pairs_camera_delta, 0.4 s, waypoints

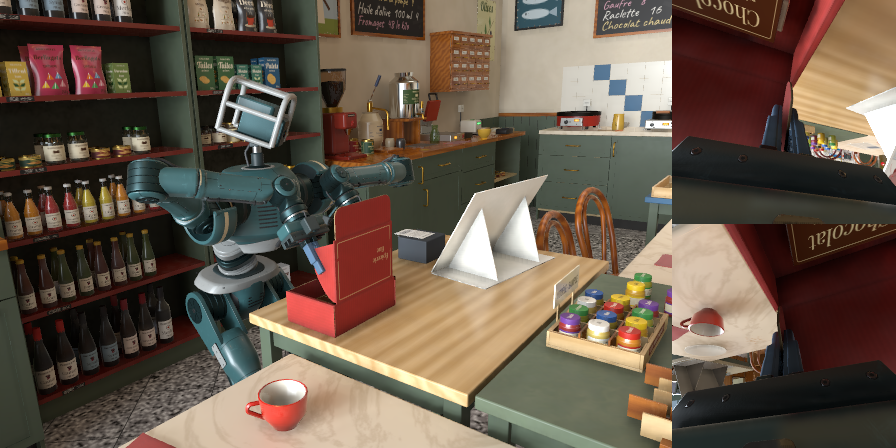R -32 100 1192, 46 85 -25, 72 -20 66, 2. L 104 55 1339, 52 83 -18, 61 -22 76, 7. Base. Camera 544, -4 -97 -24

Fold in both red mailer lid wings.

R: position x=-17 y=+3 z=-9 rotation rx=-1.2 ry=-24.0 rz=-5.6 grip=+18 | L: position x=+8 y=-4 z=+18 rotation rx=+1.0 ry=+24.3 rz=+6.2 grip=+14 | base forward=-1 left=+0 turn_left=+0.0
